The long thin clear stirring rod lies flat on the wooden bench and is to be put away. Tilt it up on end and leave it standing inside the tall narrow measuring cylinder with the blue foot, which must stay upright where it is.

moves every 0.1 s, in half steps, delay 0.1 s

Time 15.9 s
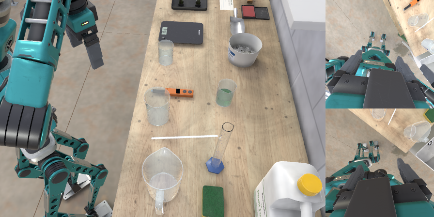C554 R453610375500600500563500422094e442589311 L423596430500600500563500422094e365577457

hold
R512508503500502500500
R530522506501504498500
R552538511501506498500
R567550516501508498500
R578558516502510496500
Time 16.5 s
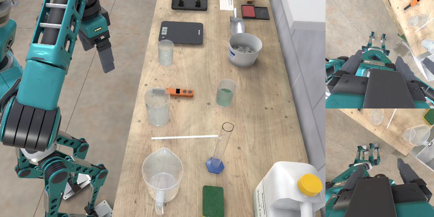C554 R461616377501600501560500420094e445591311 L423596430500600500563500422094e365577457

R582560516502510494500
R585562515502510494500
R586564513502512496494
R586564508502512496500
R586562508502512494487
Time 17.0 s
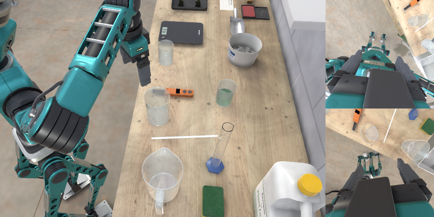C554 R484633381504600502551499414090e454596313 L423596430500600500563500422094e365577457

R586564506502512494500
R585564506502512494492
R585564504502512494500
R584566501502512494493
R583566499501514494500
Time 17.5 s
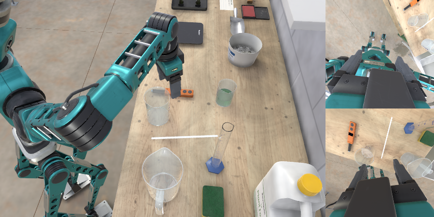C554 R507651382509600502541499409069e463601318 L423596430500600500563500422094e365577457

R583566499502514494492
R582568496502514494500
R581570493503514493493
R579572493503516493500
R577572492503518493492
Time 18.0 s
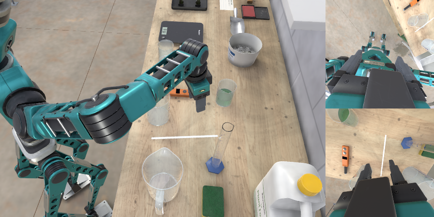C554 R527668381513599502530498405051e472607325 L423596430500600500563500422094e365577457

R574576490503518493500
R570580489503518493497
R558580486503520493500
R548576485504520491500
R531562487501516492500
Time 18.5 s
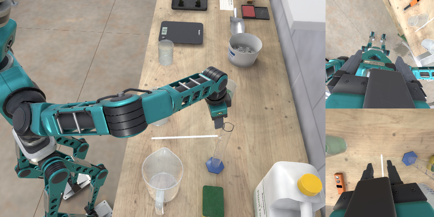C554 R548692377520598501511499401040e480617333 L423596430500600500563500422094e365577457

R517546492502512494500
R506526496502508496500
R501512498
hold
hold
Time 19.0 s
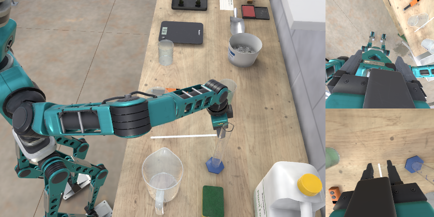C554 R551701375523597501503500400040e482621335 L423596430500600500563500422094e365577457

hold
hold
R497500503
R482506516501500509500
R466514529500500515496
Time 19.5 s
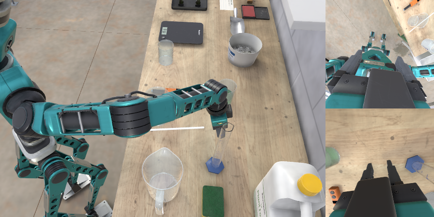C554 R550701376523597501503500400040e482621335 L423596430500600500563500422094e365577457

R461520536498498519500
R462524534498498519493
R469526526499500517500
R477526518500500515497
R486526512502500512500
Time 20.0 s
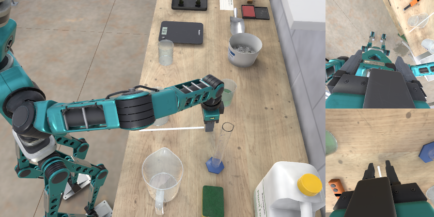C554 R541707384506600500504500400030e484623342 L423596430500600500563500422094e365577457

R491524505501500509496
R497520503
R499514502
R500508500
hold
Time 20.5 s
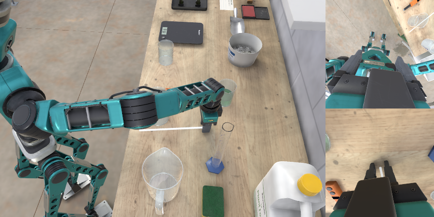C554 R539712386501600500504500400026e485627345 L423596430500600500563500422094e365577457

hold
R500500500500500500474
hold
hold
hold
hold
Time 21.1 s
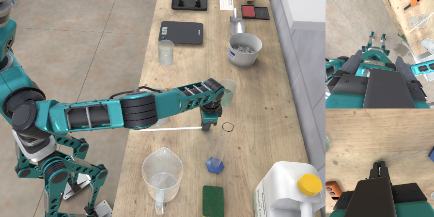C554 R539712386501600500504500400007e486627345 L423596430500600500563500422094e365577457

hold
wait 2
R498482499500496496500
R494460498500492489500
R491438496503488484500
R489422495503486477500
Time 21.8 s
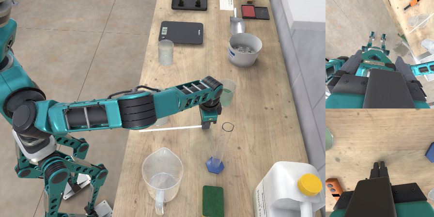C554 R539708385505600500507500400006e484624342 L424596430500600500563500422094e365577457

R486406492503488473500
R485398489504488469500
R482394486504490469500e453460428
R483392484506494470500e450470429
R484394480507498468500
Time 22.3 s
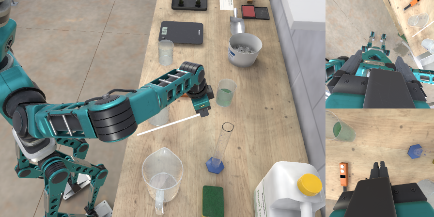C554 R535686383528596505518500402006e473610325 L423596430500600500563500422094e365577457

R483394478505500467500
R485392474505502467500
R486390472505506467500
R485392470505510467500
R488392467505512467500
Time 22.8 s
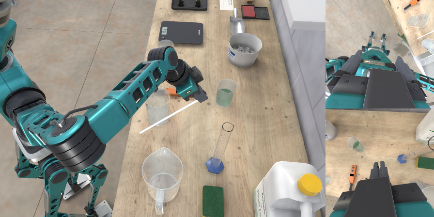C554 R530653376558580511519500402006e459605308 L423596430500600500563500422094e365577457

R491394466503514467500
R492398464503516467500
R494402463503518467500
R498406464501520468500
R502412464498520469500
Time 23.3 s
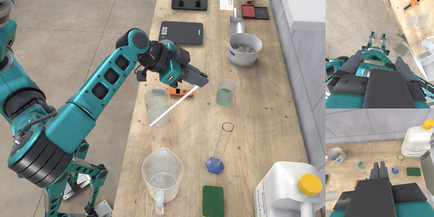C554 R528624367582558504505501400006e446601301 L423596430500600500563500422094e365577457

R506414466498522469500e477480503
R509418463498524469500
R513422464497524471500
R519426467495524472500e502486516
R524430469492524473500e516492518
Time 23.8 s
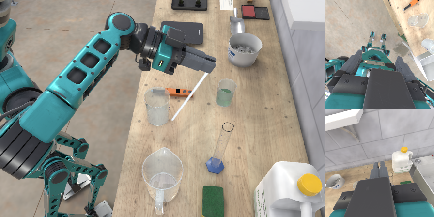C554 R529601357594532485484500401006e440595303 L423596430500600500563500422094e365577457

R535436469492524473500e526496522
R539438469492524473500e529494528
R541448474492524477500e535498530
R543458481493520482500e534496532
R539470486494514489500e524494530
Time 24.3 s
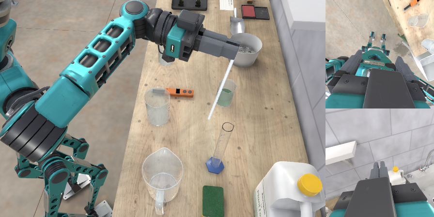C554 R537585349593509464464500407006e447593310 L423596430500600500563500422094e365577457

R528478490497510492500
R515490496498506495500
hold
R500500500
hold
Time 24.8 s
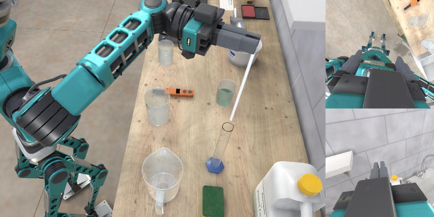C554 R545579346589499453453500411006e451592315 L423596430500600500563500422094e365577457

R500502500
R500516500
R498530499
R498536499
R498536499
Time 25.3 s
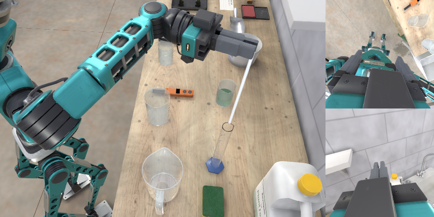C554 R545582346589499454454500411006e451593314 L423596430500600500563500422094e365577457

R497538501
R500540500
R500550500
R500564500e515522489
R500574500e520526489
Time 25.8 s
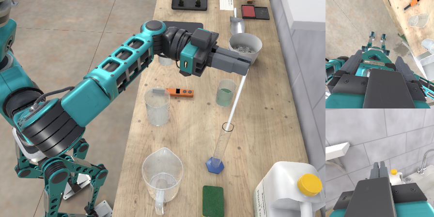C554 R544595346589499454454500411006e453595312 L423596430500600500563500422094e365577457

R502584501e521526492
R500588500e522526494
R500590500e523526497
R500588500e524526499
R500588500
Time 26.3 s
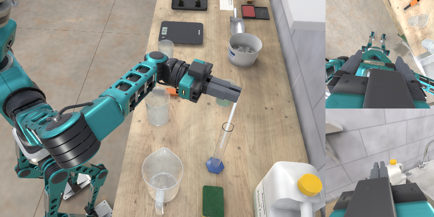C554 R544619346589499454454500411006e458603310 L423596430500600500563500422094e365577457

R500584500
R500576500e517500520
R500562500e513492525
R499546502e512492523
R500536500e509494519
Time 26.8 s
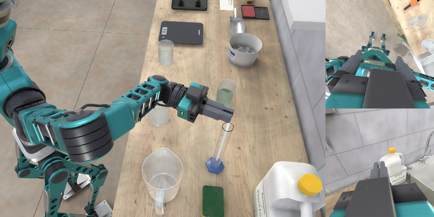C554 R544639346589499454454500411006e464606314 L423596430500600500563500422094e365577457

R498528499e506494518
R500520500e504498510
R500514500
hold
R500502500
